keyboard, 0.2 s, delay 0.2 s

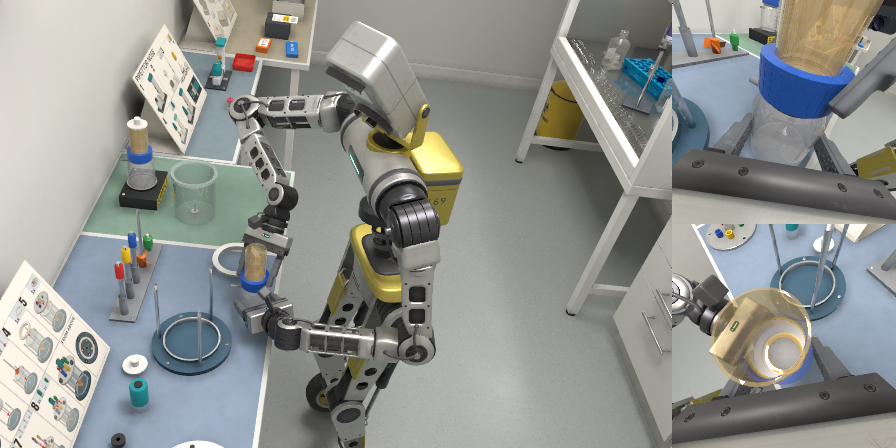R -64 1133 1153, -24 79 -57, -93 -1 38, 70. L -63 1212 1147, -44 36 82, 88 0 47, 79. Base. Camera 2048, 8 63 77, 99 -12 0

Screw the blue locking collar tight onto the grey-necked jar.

R> f1 e14 x8 L> x8
